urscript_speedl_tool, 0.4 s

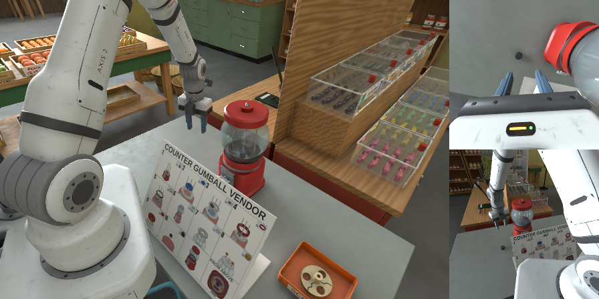R -93 501 751, 0 100 0, 91 0 -41, 47. Base. Camera 722, 1 63 78, 100 -2 0

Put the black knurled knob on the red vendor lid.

speedl(in_tool([-0.006, -0.037, 0.218, 0.02, -0.01, -0.17]), a=5)
rq_move(145)
set_base([0.000, 0.000, 0.000])
